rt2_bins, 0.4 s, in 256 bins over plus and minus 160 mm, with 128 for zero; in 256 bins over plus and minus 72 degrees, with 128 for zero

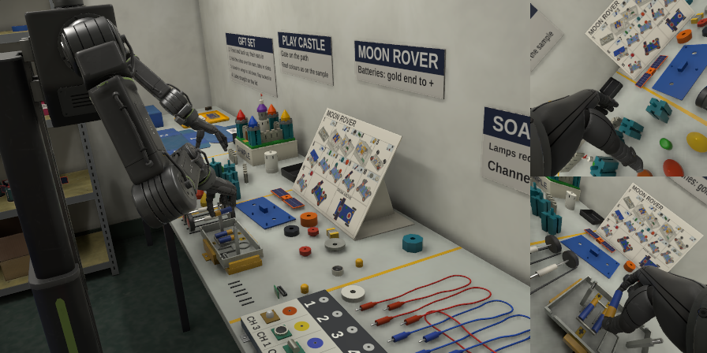R 322 -33 915, -2 16 -99, 99 14 0, 30, tips 12 9 105, 12 67 105, 5 38 53, -9 35 47, -18 35 43. L 410 357 962, 0 0 -100, -98 18 0, 81, tips 13 10 103, 18 -89 104, 3 -90 105, -11 -90 102, -24 -88 86. Base. Camera 10 -1221 1451, 33 88 -35, 92 -38 -9

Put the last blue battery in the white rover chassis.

0 129 132 89 129 128 120 208 128 128 128 128 128 128 128 128 128 128 128 128 128 128 128 128 128 128 128 128 128 0 128 128 128 128 128 128 128 128 128 128 128 128 128 128 128 128 128 128
